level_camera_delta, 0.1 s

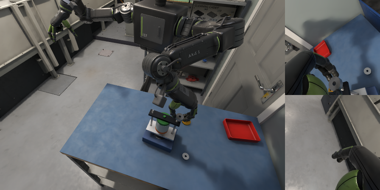R -437 368 773, 1 100 1, -84 1 -54, 96, tips 15 -12 123, 24 105 124, 6 106 125, -10 40 66, -21 39 60. L 146 415 278, 1 100 0, -99 1 16, 21, tips 15 -28 124, 24 -65 125, 7 -65 125, -10 -43 56, -22 -41 51. Base. Camera 639, 2 74 67, 100 -2 0

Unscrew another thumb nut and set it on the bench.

R500500501t500500500i499500500r500500500l500499501 L521500479500517500485t501488497i499506499m499506498r500499499l500500500 B500500500
